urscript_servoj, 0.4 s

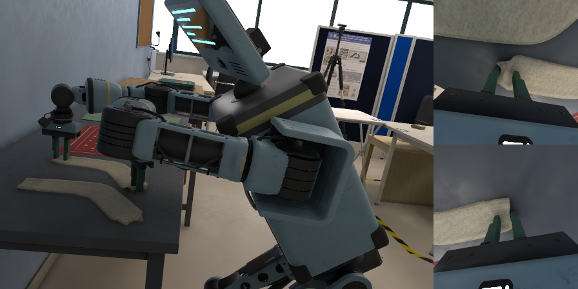R joints 125 25 -95 44 94 -87 -65, 697 -289 183, 1 0 -100, 100 -10 1, 23. L joints 129 -3 -97 92 95 -82 125, 415 -105 183, 0 -1 -100, 50 -87 1, 30. Torso joints 296. Base. Camera 298 889 618, -10 -96 -27, -99 7 13
servoj([2.1853, 0.4311, -1.6656, 0.7712, 1.6471, -1.5124, -1.1345]) # right
rq_move(202) # right
servoj([2.2589, -0.0573, -1.6894, 1.6047, 1.6647, -1.4315, 2.1747]) # left
rq_move(185) # left
set_torso([0.296])
set_base([0.000, 0.000, 0.0000])

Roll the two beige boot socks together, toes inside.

servoj([2.1800, 0.4869, -1.6634, 0.8827, 1.6377, -1.4957, -1.0789]) # right
rq_move(239) # right
servoj([2.2460, -0.0886, -1.6924, 1.5472, 1.6603, -1.4310, 2.1503]) # left
rq_move(232) # left
set_base([0.000, 0.000, 0.0002])
